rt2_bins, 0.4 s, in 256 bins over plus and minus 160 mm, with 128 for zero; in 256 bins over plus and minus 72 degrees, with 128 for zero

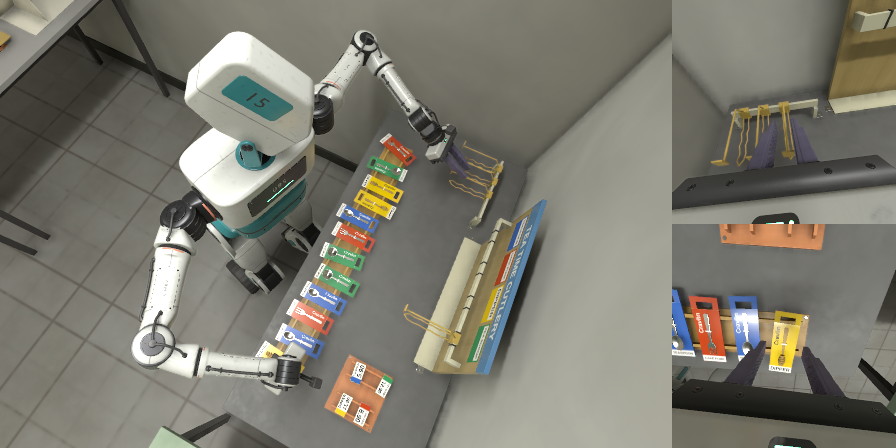R 463 -308 73, -14 -3 -99, 22 -98 0, 67. L 451 563 145, 78 24 -58, 29 -96 -1, 26. Base. Camera 543 -257 1311, -21 29 -93, 71 70 5

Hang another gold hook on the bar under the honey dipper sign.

0 128 128 128 128 128 128 122 140 131 117 127 127 128 203 128 128 128
